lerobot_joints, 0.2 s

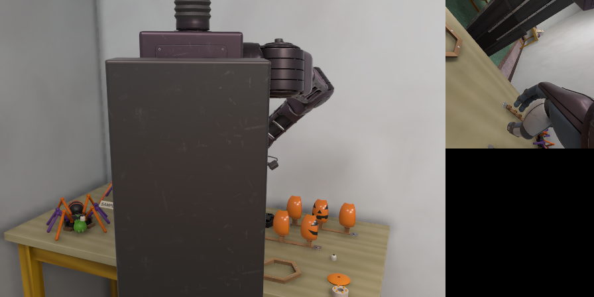R joints 81 29 -126 70 -25 52 33, 470 -81 152, 21 32 -92, -77 63 4, 27, tips 13 20 105, 20 59 106, 6 59 106, -8 34 55, -18 33 50. Torso joints 840. Base. Camera -788 -35 611, 97 -3 -24, -3 -100 0
{"j1.pos": 80.6, "j2.pos": 29.2, "j3.pos": -126.5, "j4.pos": 69.5, "j5.pos": -24.6, "j6.pos": 52.3, "j7.pos": 33.5, "grip.pos": 33, "thumb_x.pos": 12.5, "thumb_y.pos": 19.7, "thumb_z.pos": 104.6, "index_x.pos": 20.4, "index_y.pos": 59.3, "index_z.pos": 105.6, "middle_x.pos": 5.6, "middle_y.pos": 59.1, "middle_z.pos": 105.6, "ring_x.pos": -8.2, "ring_y.pos": 34.2, "ring_z.pos": 55.0, "little_x.pos": -17.8, "little_y.pos": 32.9, "little_z.pos": 50.0, "t1.pos": 839.8, "forward.pos": 0.0, "left.pos": 0.0, "turn_left.pos": 0.0}

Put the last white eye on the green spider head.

{"j1.pos": 80.6, "j2.pos": 29.0, "j3.pos": -126.5, "j4.pos": 69.5, "j5.pos": -24.6, "j6.pos": 52.3, "j7.pos": 33.6, "grip.pos": 34, "thumb_x.pos": 12.5, "thumb_y.pos": 19.5, "thumb_z.pos": 104.9, "index_x.pos": 20.5, "index_y.pos": 60.0, "index_z.pos": 105.5, "middle_x.pos": 5.6, "middle_y.pos": 59.3, "middle_z.pos": 105.7, "ring_x.pos": -8.2, "ring_y.pos": 34.2, "ring_z.pos": 55.0, "little_x.pos": -17.6, "little_y.pos": 33.1, "little_z.pos": 50.0, "t1.pos": 839.8, "forward.pos": -2.9, "left.pos": -11.8, "turn_left.pos": 0.0}
